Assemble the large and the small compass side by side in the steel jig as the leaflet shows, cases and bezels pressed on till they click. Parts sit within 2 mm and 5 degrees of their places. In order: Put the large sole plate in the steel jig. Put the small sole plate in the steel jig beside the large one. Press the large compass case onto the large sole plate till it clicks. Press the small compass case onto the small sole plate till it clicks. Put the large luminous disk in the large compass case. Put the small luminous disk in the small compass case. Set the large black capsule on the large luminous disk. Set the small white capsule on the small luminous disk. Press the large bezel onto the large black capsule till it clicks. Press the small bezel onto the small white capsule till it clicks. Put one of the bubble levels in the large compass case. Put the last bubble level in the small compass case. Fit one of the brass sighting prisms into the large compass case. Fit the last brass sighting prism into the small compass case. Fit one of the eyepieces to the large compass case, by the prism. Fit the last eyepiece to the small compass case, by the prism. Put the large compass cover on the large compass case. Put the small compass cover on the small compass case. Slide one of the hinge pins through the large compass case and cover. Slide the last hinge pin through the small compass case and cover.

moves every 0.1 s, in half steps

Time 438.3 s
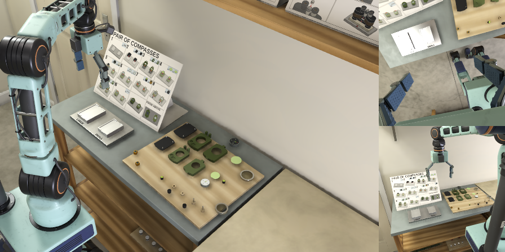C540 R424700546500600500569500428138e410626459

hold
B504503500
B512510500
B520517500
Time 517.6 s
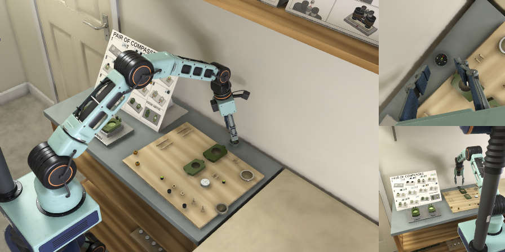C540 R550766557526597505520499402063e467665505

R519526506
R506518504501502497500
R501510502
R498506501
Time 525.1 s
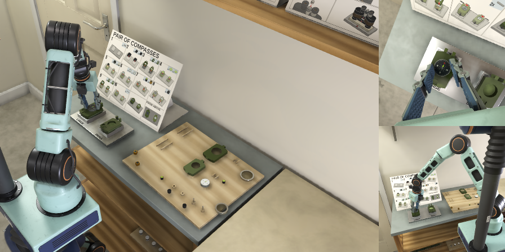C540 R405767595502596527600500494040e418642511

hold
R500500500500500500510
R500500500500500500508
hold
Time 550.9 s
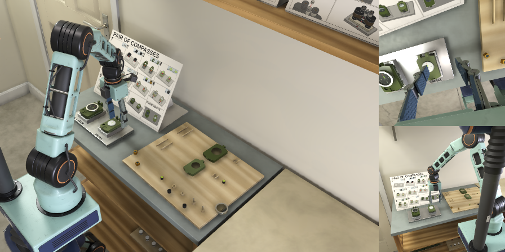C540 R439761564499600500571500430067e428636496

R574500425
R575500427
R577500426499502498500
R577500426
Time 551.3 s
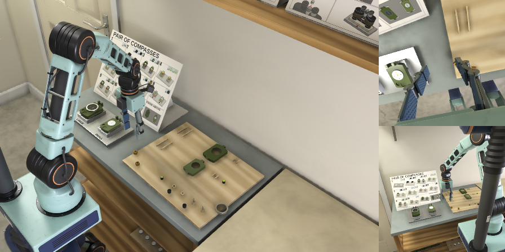C540 R456761548500600500571500430067e431632487

R576500424
R577500426
R575502427
R577500426
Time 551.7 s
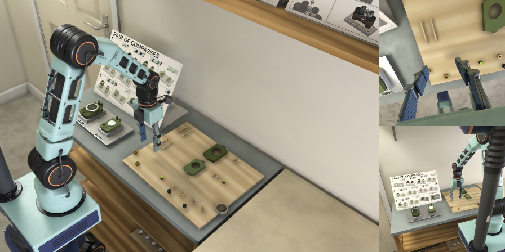C540 R473761532500600500571500429067e434631480

R576500424
R577500426
R575500427
R575500427
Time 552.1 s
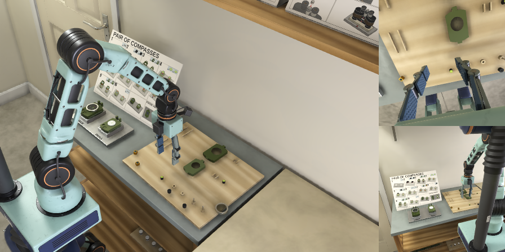C540 R490761516500600500571500429067e439632475

R576500424498502501500
R579500425e538512475
R577500426499502498500
R576500424
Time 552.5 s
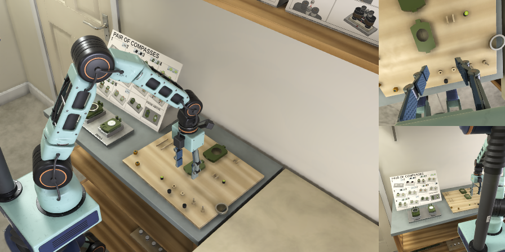C540 R508761499499600500570501429067e447634470

R573500427
R577500426
R577500426
R573502427
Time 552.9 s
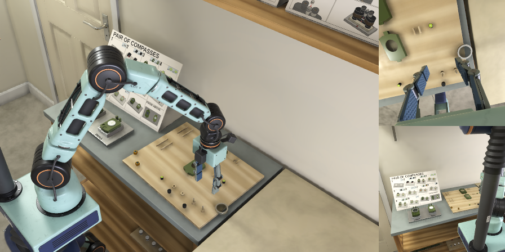C540 R525761483499600500570501429067e456639465

R562514438
R550526451
R529534474
R512534491
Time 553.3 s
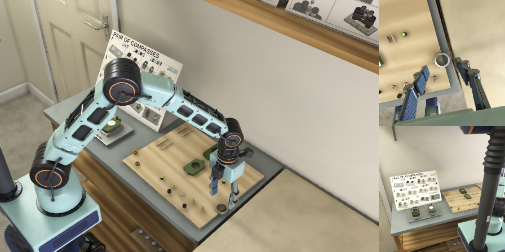C540 R536766473499600500570501428067e465645462

R502526499
R500514500
R498506501
hold
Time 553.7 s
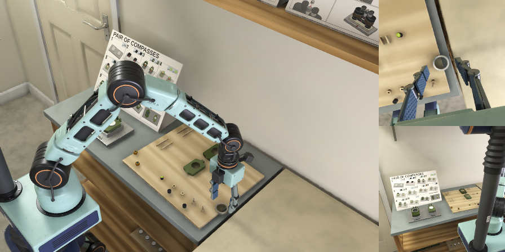C540 R536770473500600500570500428067e467646462

R500500500
hold
hold
R500508500500500500487
R499520503
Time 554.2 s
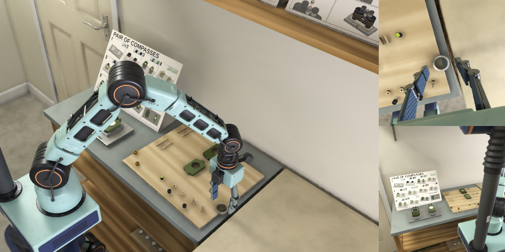C540 R536771473500600500570500428064e467646462

R498526501501500502500
R498526501
R500518500
R500512500
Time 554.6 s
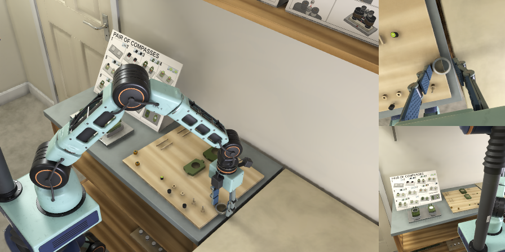C540 R536776473499600500570501428054e469649462

R500506500
hold
hold
R500500500500500500477
hold
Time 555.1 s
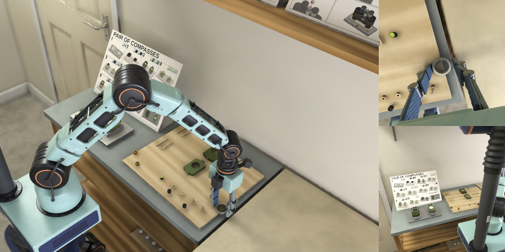C540 R536777473499600500570501428052e470649462

hold
hold
hold
hold
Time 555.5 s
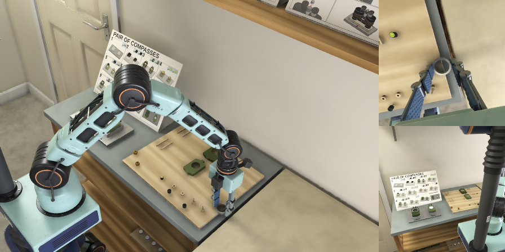C540 R536777473499600500570501428044e470649462

hold
hold
R500486500
R500472500
R500450500
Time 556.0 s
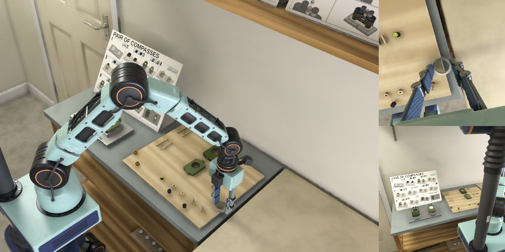C540 R536772473499600500570501428044e468648462

R497432503
R481428518
R462440536
R442468556
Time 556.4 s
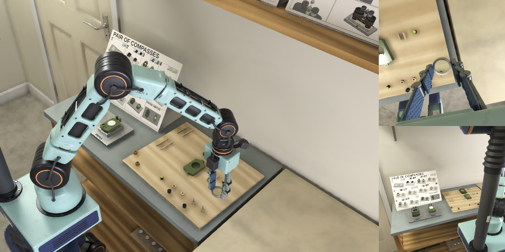C540 R530758478500600500570500428044e459641463

R428490570
R425500573
R423500574
R423500574
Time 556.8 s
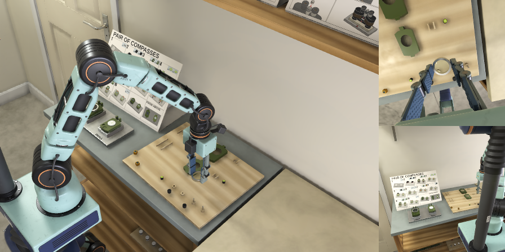C540 R513758494500600500570500428044e449635468

R423502574
R423502574501498502500
R423500574
R425500573
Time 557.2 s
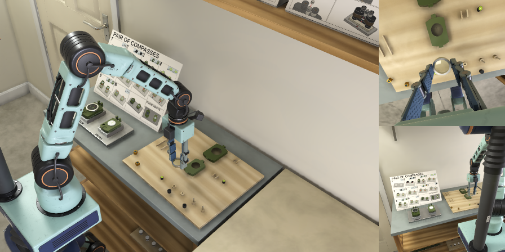C540 R495758510500600500570500429044e440632472

R425500573
R423500574500498500500
R423500574
R423500574
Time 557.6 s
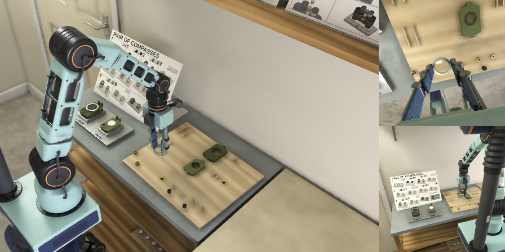C540 R478758526500600499571499430044e434630476

R426500575
R426500575
R423500574
R421500575501498502500
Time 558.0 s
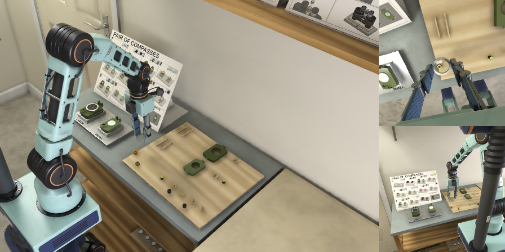C540 R461758542500600499571499430044e430631482

R425500573
R426500575
R423500574
R423500574
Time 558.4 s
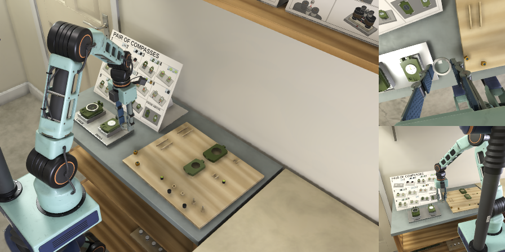C540 R444758558500600499571499430044e428633490

R425500573
R433506566
R443512554e500518539
R464522535503498501500
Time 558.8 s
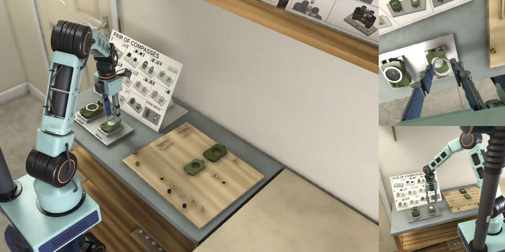C540 R429760571500600498572499430044e427637500

R483530517
R496524506
R500514500500500500500
hold
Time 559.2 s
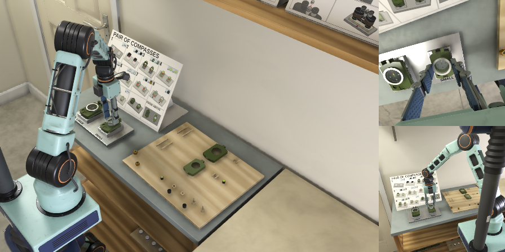C540 R428764572499600499572500431044e428639504

hold
hold
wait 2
R500508500
R500514500
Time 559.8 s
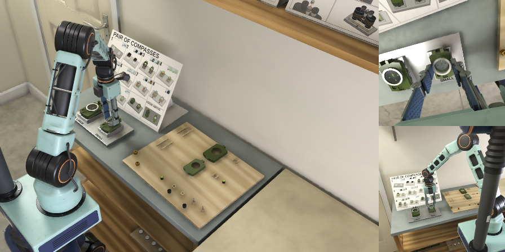C540 R428766572499600499572500431044e428640504

R500514500
R500510500
R500506500
R500504500
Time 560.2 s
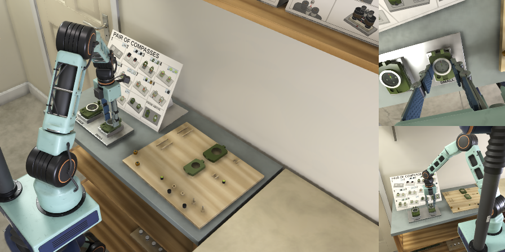C540 R428768572499600499572500431044e428641505

R500504500
hold
hold
R500502500500500500510
R500500500500500500507
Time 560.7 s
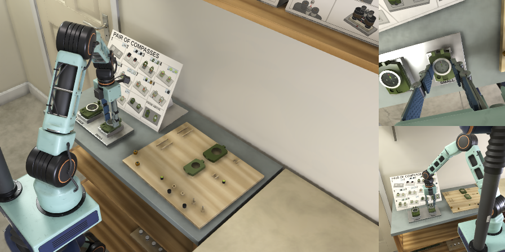C540 R428768572499600499572500431046e428641505

hold
hold
R500498500
R500492500
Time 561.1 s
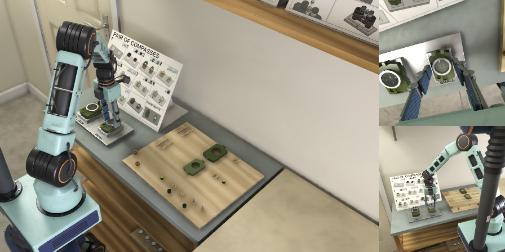C540 R428768572499600499572500431053e428641505

R500488500
R500488500
hold
R500498500
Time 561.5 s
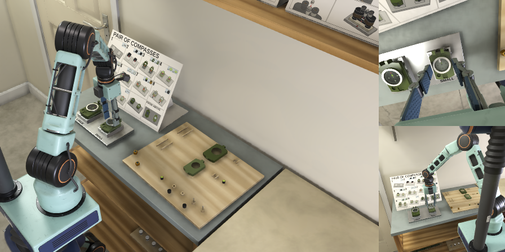C540 R428766572499600499572500431051e428640504

R500500500500500500480
hold
hold
hold
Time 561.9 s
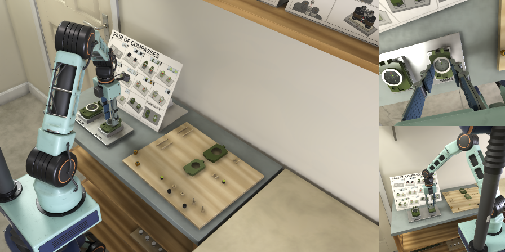C540 R428766572499600499572500431034e428640504

hold
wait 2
R500502500
R500508500
R500512500
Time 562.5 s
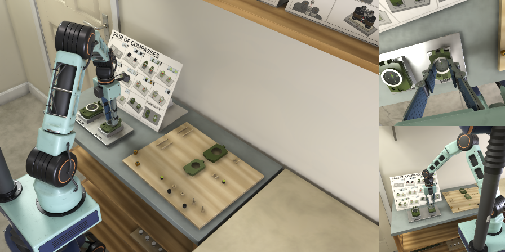C540 R428766572499600499572500431031e428640504

R500514500
R500520500
R500522500
R500522500
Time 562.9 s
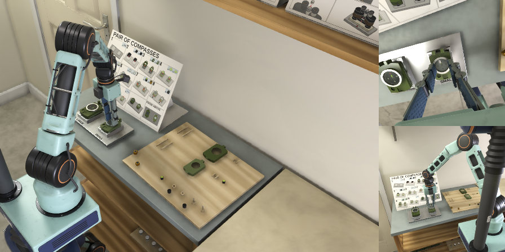C540 R428767572500600500572500431031e428640505

hold
hold
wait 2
R500510500
R503496497498500501503
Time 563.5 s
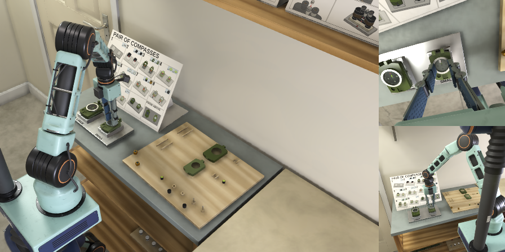C540 R428766572499600499572500431031e428640505

R520478486
R541462472
R563472457
R581492448499502498500
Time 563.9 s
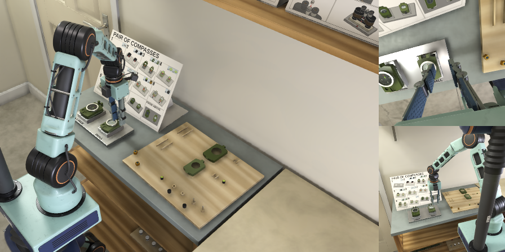C540 R439761565499600499572500431035e429637498

R588500443
R588500443
R589500441
R589502441
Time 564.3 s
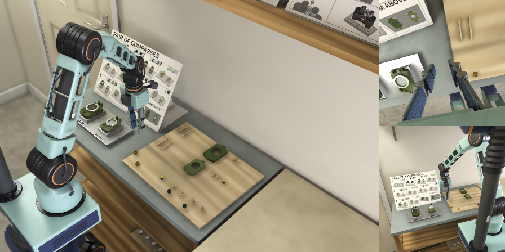C540 R459761553500600499572500430035e434635491

R588500443500502500500
R589500443
R589500443
R587500441
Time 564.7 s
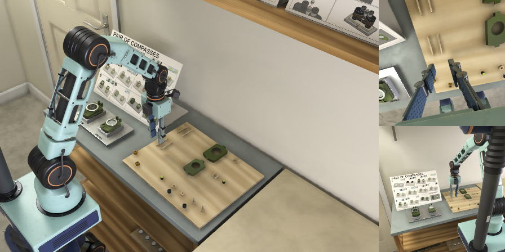C540 R479761541499600500571500430035e440635485

R585500442
R588502443499502498500
R588502443
R587500441e538514477
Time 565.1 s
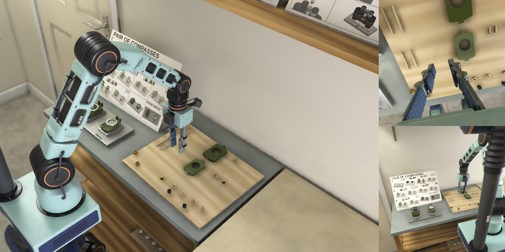C540 R499761528499600500571500429035e447637481

R587500441
R589500443
R588500443500502500500
R587500441
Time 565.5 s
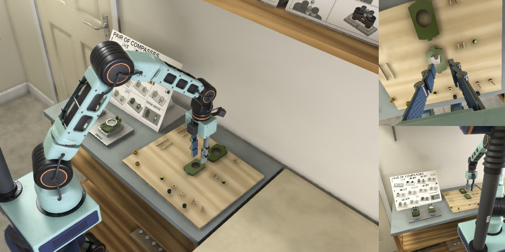C540 R519761516499600500570501429035e456641477

R587500441
R584502445
R576512452499502498500
R560524460
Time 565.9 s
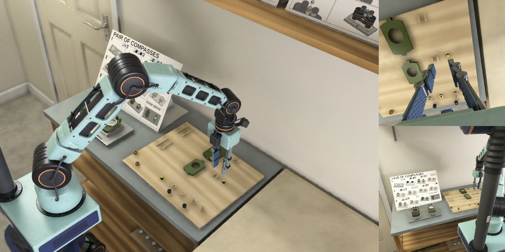C540 R536763505499600500569501428035e466648473

R535530478
R512532493
R502524499
R500514500
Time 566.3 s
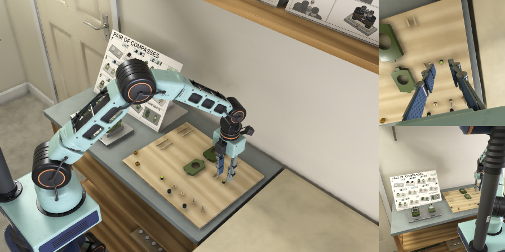C540 R539769503499600500569500428035e471652473

R500506500
hold
hold
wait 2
R500510500500500500485
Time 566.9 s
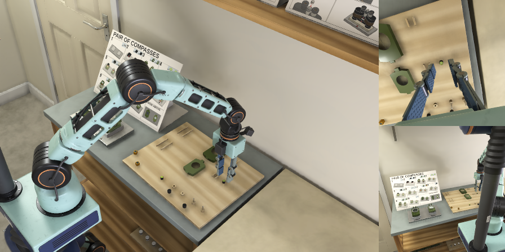C540 R540769503500600500569500428035e471652473

R498522501
R498528501
R498526501
R500520500
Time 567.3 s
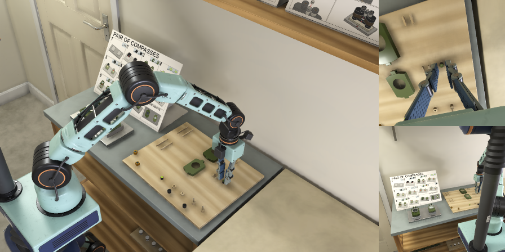C540 R539775503499600500569500428020e473654474

R500512500
hold
hold
R500500500500500500488
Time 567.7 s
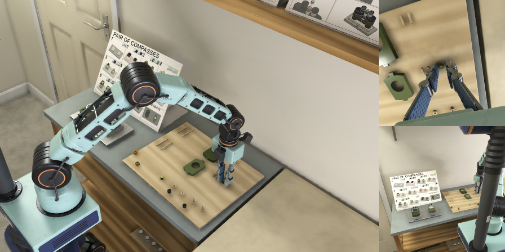C540 R539776503499600500569500428020e474655474

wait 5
R500500500500500500497
R500500500500500500497
R500500500500500500497
R500500500500500500497
R500500500500500500497
R500500500500500500497
R500500500500500500497
R500500500500500500497
R500500500500500500497
R500500500500500500497
R500498500500500500497
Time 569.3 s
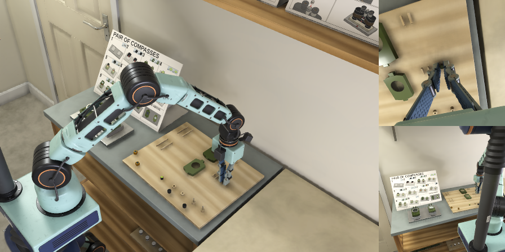C540 R539776503499600500569500428010e474655474

R500488500500500500497
R500474500500500500497
R500450500500500500497
R497432503
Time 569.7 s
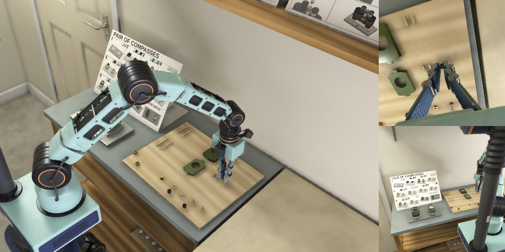C540 R539770503500600500569500428010e471652473

R476432516501502502497
R452446531
R432468545498504501500
R418490555498506501500
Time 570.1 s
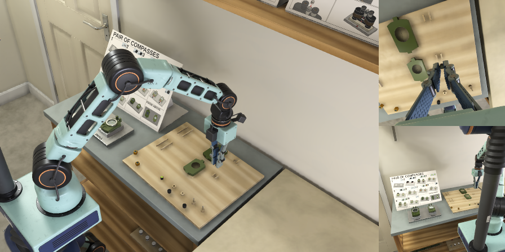C540 R530758509500600500568500427010e462644474

R412500557500506500500
R411500557501506502500
R411500557501504502500
R411502559501504502500
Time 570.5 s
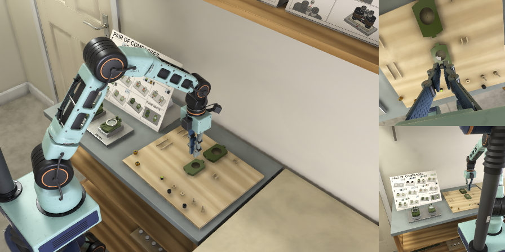C540 R510758521500600500565500424010e451638478

R411500559501506502500
R411500557500506500500
R411500557500506500500
R411500559501506502500
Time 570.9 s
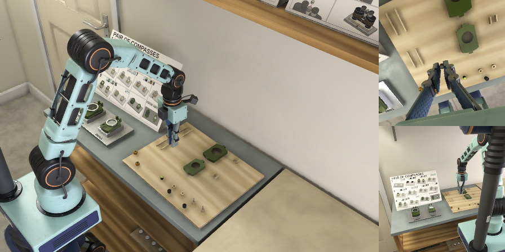C540 R490758534500600499561499421010e442635482

R411500559501506502500
R412500557
R412500557501504502500
R412500557501506502500e483498517
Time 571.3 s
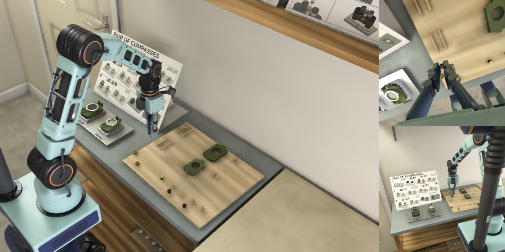C540 R470758546500600499558500419010e435634486

R411500559500506500500
R411500559500506500500
R411500559501506502500
R411500557501506502500
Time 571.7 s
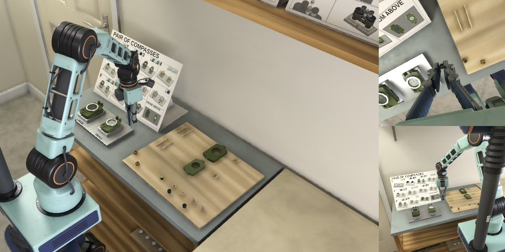C540 R450758559500600499554499416010e431634492

R412500557500506500500
R411500557502504499500
R411500559503504501500
R411498559501506502500
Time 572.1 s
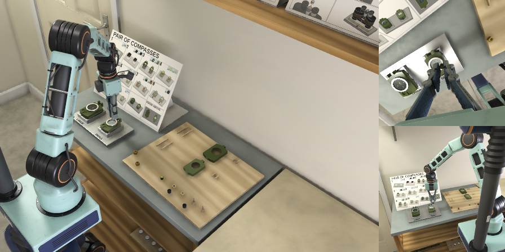C540 R429758571500600499551499414010e425637500

R412500557501506502500
R411500557502506499500
R411500559502506499500
R414500556501504502500
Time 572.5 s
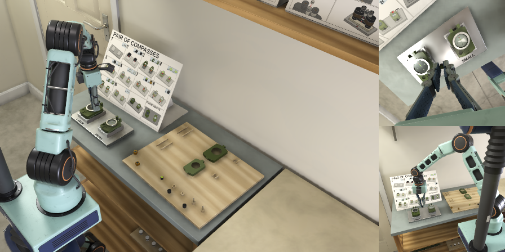C540 R410758583501600499546499411010e419641509

R424506548501504502500
R438514540
R462522525503502501500
R483526513
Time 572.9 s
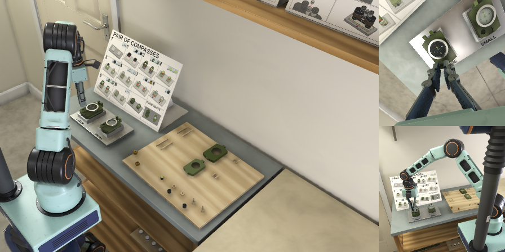C540 R396761592500600499544499410010e413647518

R495518504
R498510501500500500500
hold
R502502499
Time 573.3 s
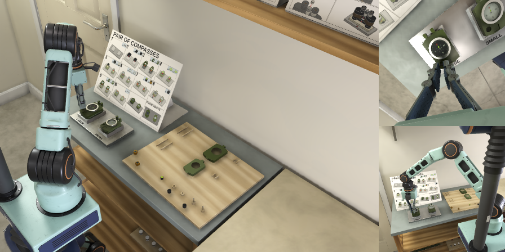C540 R395764592500600499544499410010e413648519

hold
hold
hold
R500508500503500501500
